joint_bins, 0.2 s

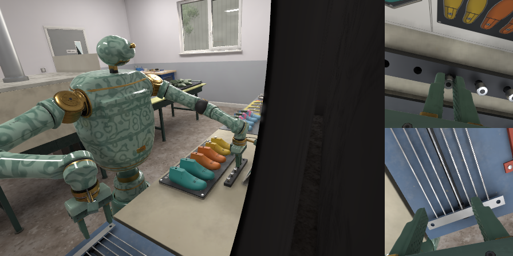R joints 48 81 -56 118 107 -98 -105, 365 -400 141, 1 0 -100, -16 -99 0, 60. L joints 64 30 -66 60 94 -99 57, 568 271 42, -1 0 -100, 1 -100 0, 13. Torso joints 363. Base. Camera 873 -620 625, -51 78 -37, 85 53 -6

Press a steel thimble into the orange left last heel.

128 128 128 128 128 128 128 138 131 131 128 134 133 121 134 1 128 128 128 128
